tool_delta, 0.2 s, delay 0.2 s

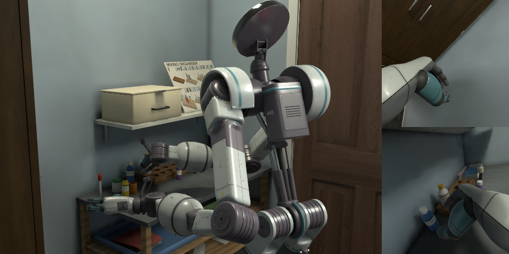R -249 628 2133, -65 68 34, 46 -2 89, 62, tips 22 16 153, 30 99 154, 6 99 155. L -381 621 1647, -77 18 62, 64 8 77, 22, tips 21 -37 154, 30 -80 155, 6 -79 155. Base. Camera 718, 0 19 98, 100 0 0

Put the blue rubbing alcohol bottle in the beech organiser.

R503500506501500500501t500500500i500500500m500500500 L501501500500500500501t500500500i500500500m500501500 B500500500
